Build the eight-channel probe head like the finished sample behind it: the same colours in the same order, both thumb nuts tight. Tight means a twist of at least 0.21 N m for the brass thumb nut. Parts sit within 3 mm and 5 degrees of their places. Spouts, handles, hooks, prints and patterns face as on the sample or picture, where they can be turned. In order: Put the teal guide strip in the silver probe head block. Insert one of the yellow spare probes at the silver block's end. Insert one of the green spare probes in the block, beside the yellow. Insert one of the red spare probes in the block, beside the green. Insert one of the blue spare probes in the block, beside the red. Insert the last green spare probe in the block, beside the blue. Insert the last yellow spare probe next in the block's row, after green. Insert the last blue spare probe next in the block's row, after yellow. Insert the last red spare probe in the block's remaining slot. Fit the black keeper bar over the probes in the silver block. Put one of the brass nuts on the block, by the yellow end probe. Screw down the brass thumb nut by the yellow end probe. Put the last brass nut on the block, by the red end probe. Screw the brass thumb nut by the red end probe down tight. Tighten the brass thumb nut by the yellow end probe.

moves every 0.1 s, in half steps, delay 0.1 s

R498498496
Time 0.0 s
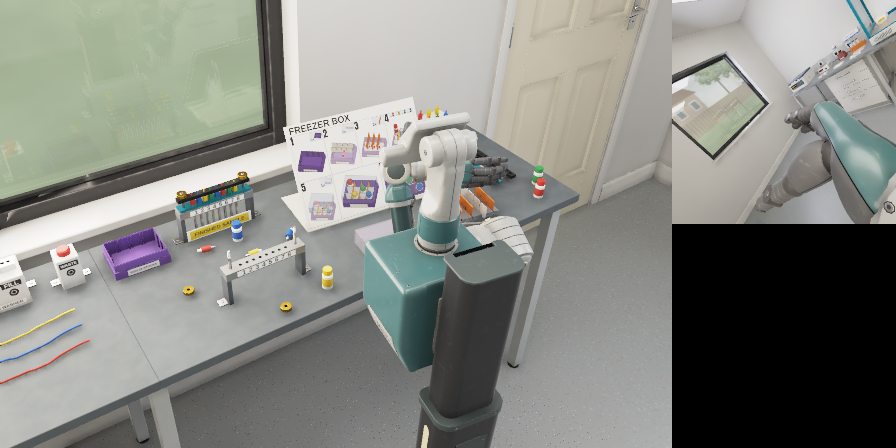C537 R592710598579511560561479424096t515488623i521606624m504606625r487607622l472604602e553780544

R498494496
R498480496e500482500
R501464497e502464499
R500450496e501452502
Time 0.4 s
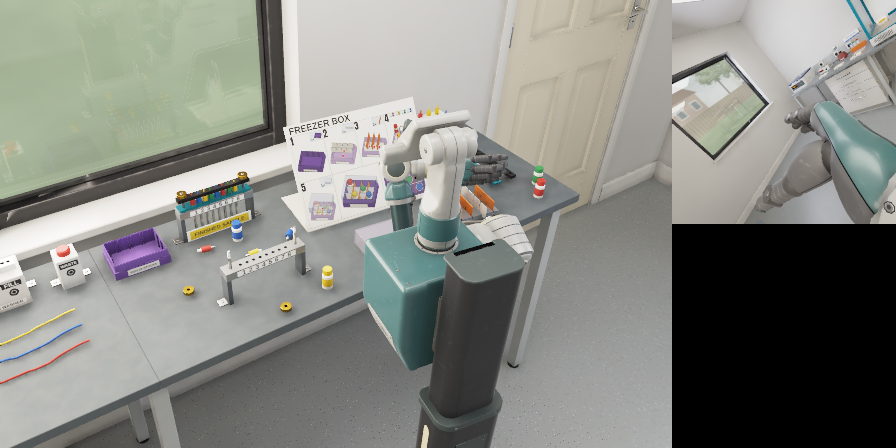C537 R592706598579512560561479424096t515488623i521606624m504606625r487607622l472604602e553776544

R498444496e497450506
R498446496e497452506
R499454498e499456503
R499460498e502460499
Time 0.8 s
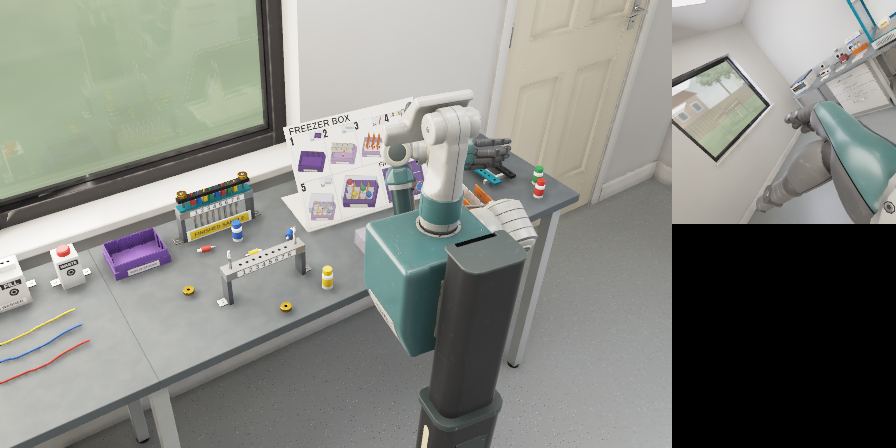C537 R592696597579512560561479424096t515488623i521606624m504606625r487607622l472604602e553766545

R499468498e505464493
R498482496e506476490
hold
hold
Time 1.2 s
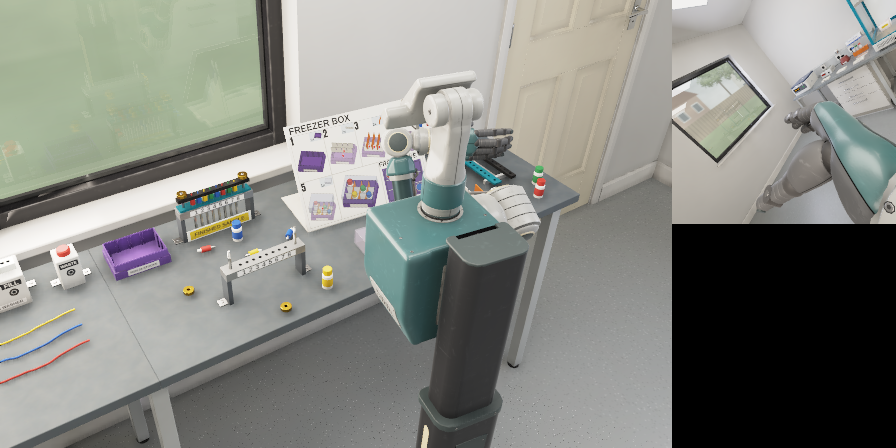C537 R592692597579512560561479424096t515488623i521606624m504606625r487607622l472604602e553761544

hold
hold
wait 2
R499494498501500497500
R497490499503498496500
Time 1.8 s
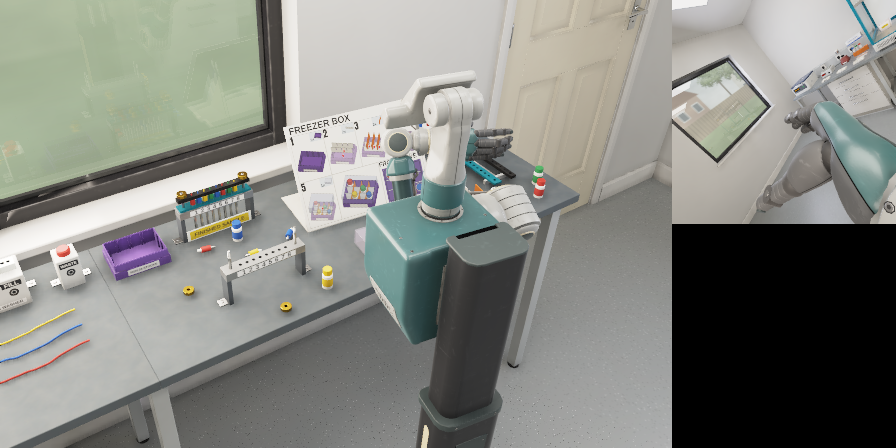C537 R592691598579511560561479424096t515488623i521606624m504606625r487607622l472604602e554761544

R498486501503498494500e514502513
R496482502503498492500e520502517
R496476505503498489500e524500521
R493472504504496487500e527498522
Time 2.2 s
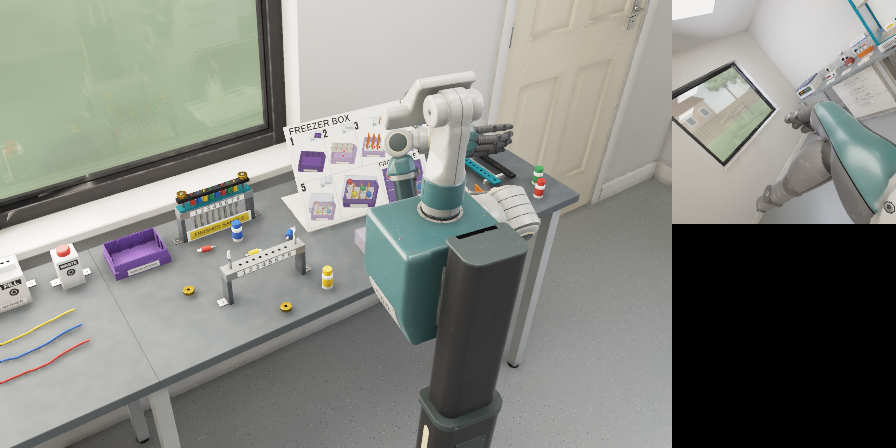C537 R591688599578506562561477424096t515488623i521606624m504606625r487607622l472604602e557761547

R491468505505496484500e533498524
R491464505505496484500e536496526
R489460506506496481500e541494531
R486458507506496477500e546494532
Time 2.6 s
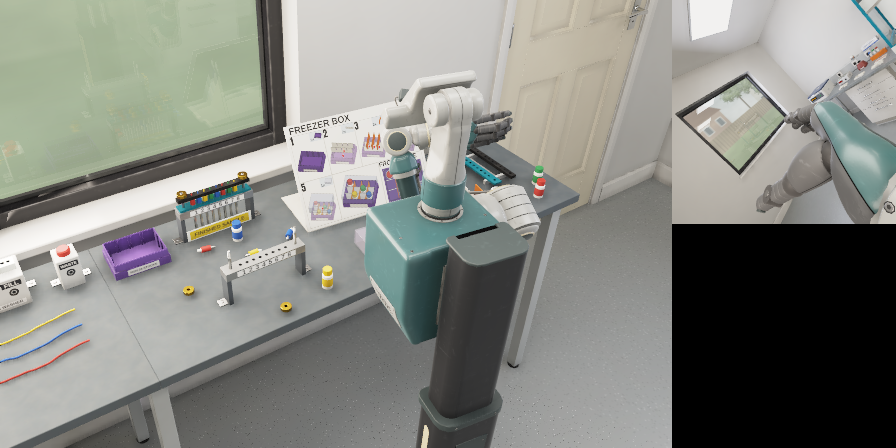C537 R590680601577494564560473425096t515488623i521606624m504606625r487607622l472604602e564760552

R483456507505496475500e552494534
R482454505504496473500e557490536
R480454506505496470500e563486535
R476454506506498468500e568482535
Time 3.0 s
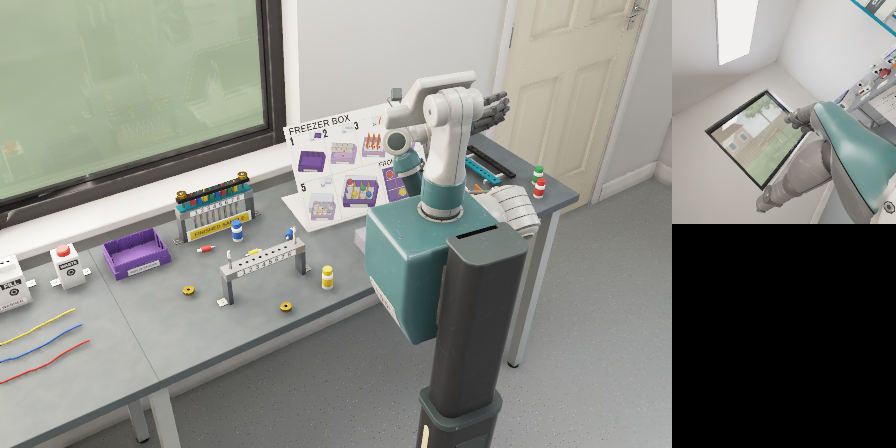C537 R586670603572478565556464426096t515488623i521606624m504606625r487607622l472604602e575758560

R473454505504500464500e571478537
R471456506503500462500e576474537
R470458507502502461500e580468533
R470460507501504459500e584462531
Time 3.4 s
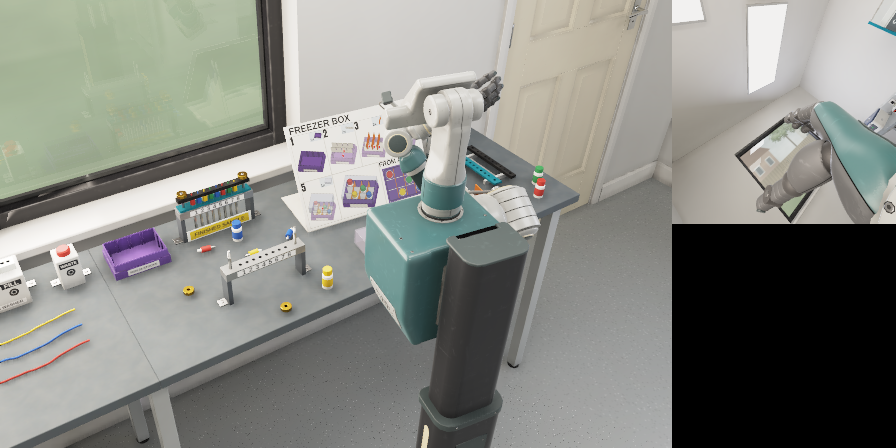C537 R580661605564458564545452424096t515488623i521606624m504606625r487607622l472604602e591753567

R468466508500506457500e586458527
R469472509498508456500e591454523
R470476511497510454500e593446519
R472482515496514453500e595442514
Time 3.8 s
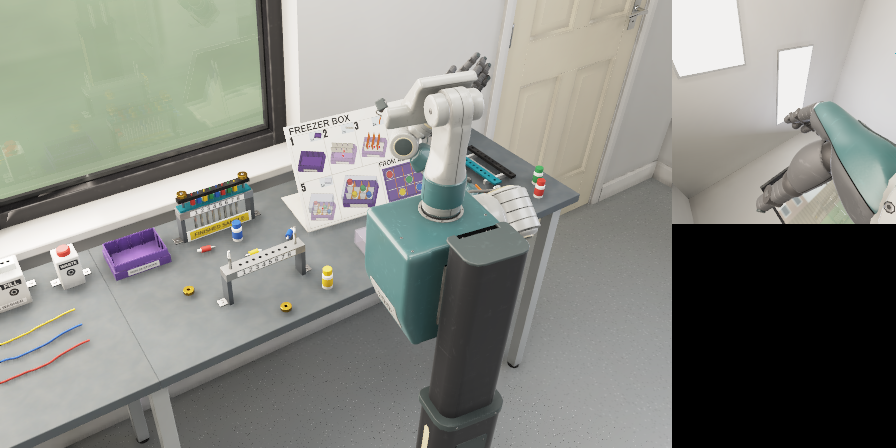C537 R574654607552441562523440423096t515488623i521606624m504606625r487607622l472604602e609743572

R476490519496518453500e596436507
R482496523495520451500e596430498
R489500526493522452500e596426490
R498506530492526450500e593424483
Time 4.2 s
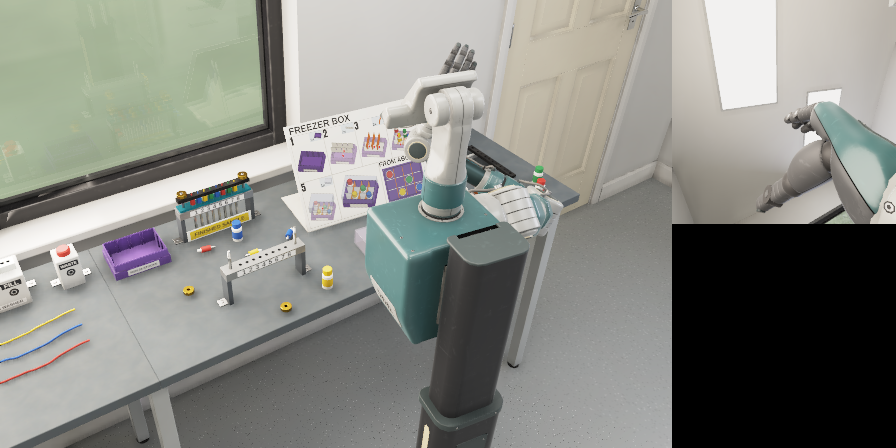C537 R570653612538428558490435425096t515488623i521606624m504606625r487607622l472604602e628729572

R509512534490530451500e593418474
R518516534490532451500e588416466
R512514528494532445500e583414457
R486514516494530429500e576406451
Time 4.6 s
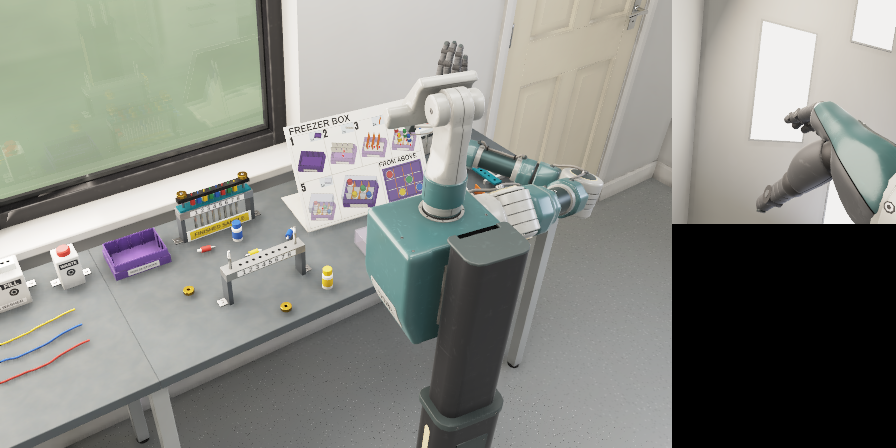C537 R572655619525421556456439434096t515488623i521606624m504606625r487607622l472604602e642717568

R453520500496528414500e569408446
R437536492496524410500e556422446
R446552501488522416500e547438447
R475562526474522428500e539452444
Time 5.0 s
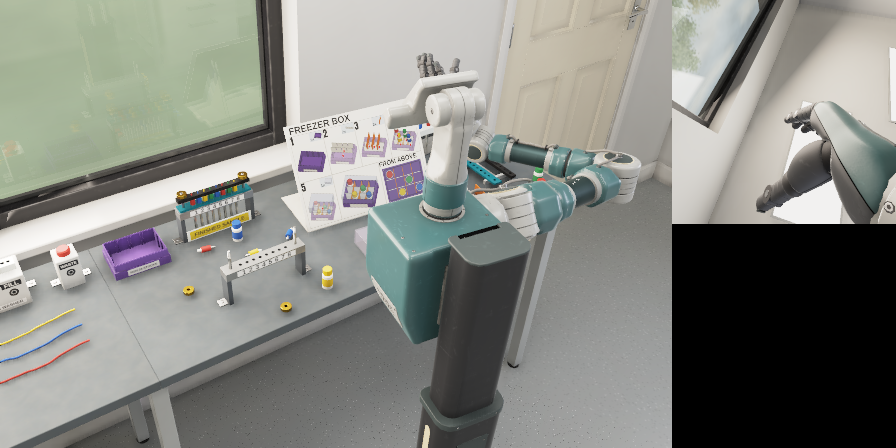C537 R561662621484421559415480450096t515488623i521606624m504606625r487607622l472604602e657696555

R513566556455524444500
R548568579435526462500
R572570587417526480500
R583574574408524496500
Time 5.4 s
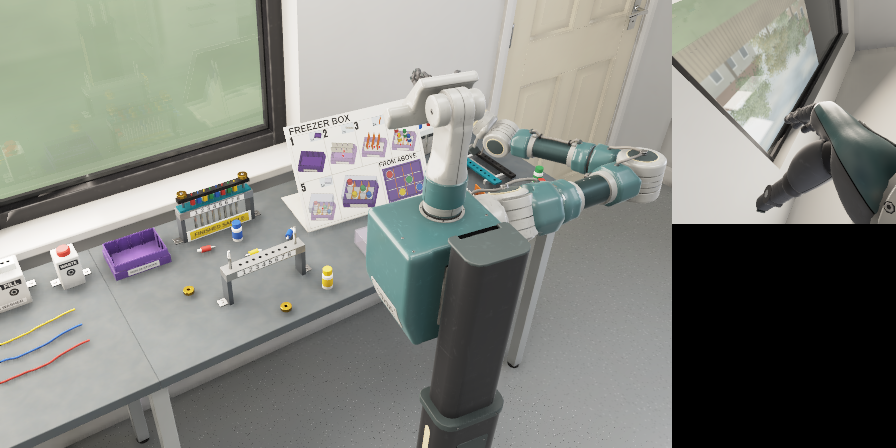C537 R569678637478460589404491472096t515488623i521606624m504606625r487607622l472604602e663689545

R587578550404520507500e521488453
R580580519404516514500e520500451
R571574493408512518500e518500452
R562566472414506517500e513496455
